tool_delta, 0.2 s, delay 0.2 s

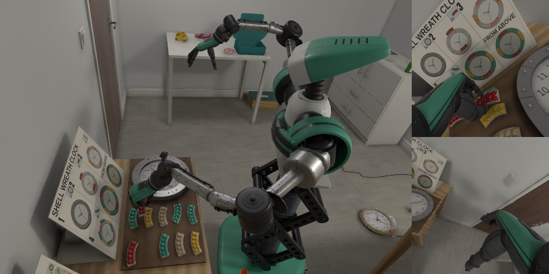R 37 545 1219, 0 100 0, -100 0 9, 96, tips 15 -12 123, 21 106 124, 4 106 125, -13 107 122, -28 104 102. L -161 874 671, 1 100 0, 99 -1 11, 11, tips 15 -28 124, 15 -65 125, 7 -44 67, -10 -41 59, -22 -41 54. Base. Camera 955, 6 62 78, 100 -10 0

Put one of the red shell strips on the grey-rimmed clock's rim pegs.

R500500500 L608479500501500497489t501494498i501505498m500500500r500500500l501501501 B500500500
